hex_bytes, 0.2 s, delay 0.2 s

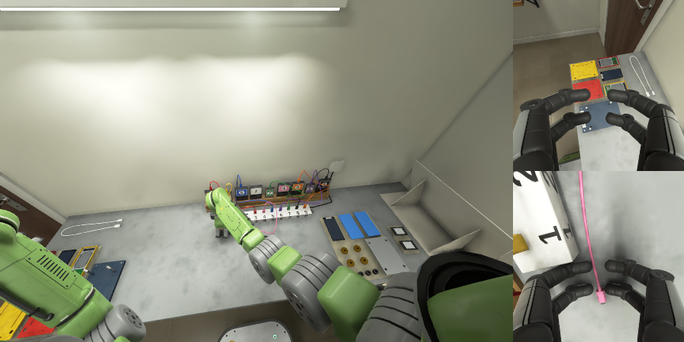R -153 806 412, 0 100 0, -8 0 -100, 15, tips 18 -15 130, 18 16 130, -18 16 130, -18 -15 130. L -632 474 147, -64 77 7, 11 0 99, 21, tips 18 18 131, 18 -18 131, -18 -18 131, -18 18 130. Base. Camera 803, 0 69 72, 100 0 0

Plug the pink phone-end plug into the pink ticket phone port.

800800800800800800F2E7F381A8008007E78008007DA80080081A8007F9801800800800800D62800800800800800800800800800800800800800800800
